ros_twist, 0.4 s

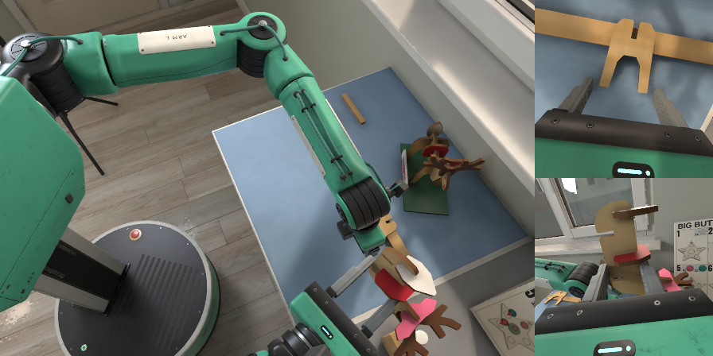R 707 39 290, 58 82 -1, 82 -58 0, 45. L 698 203 17, 12 11 -99, 61 -80 -1, 88. Base. Camera 612 -102 798, -17 45 -88, 96 26 -6

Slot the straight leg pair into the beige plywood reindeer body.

right_twist: {linear: {x: 0.000, y: 0.000, z: 0.000}, angular: {x: 0.00, y: 0.00, z: 0.00}}
right_gripper: {position: 0.035}
left_twist: {linear: {x: -0.002, y: 0.001, z: -0.003}, angular: {x: 0.00, y: 0.00, z: 0.00}}
left_gripper: {position: 0.048}
cmd_vel: {linear: {x: 0.000, y: 0.000}, angular: {z: 0.000}}
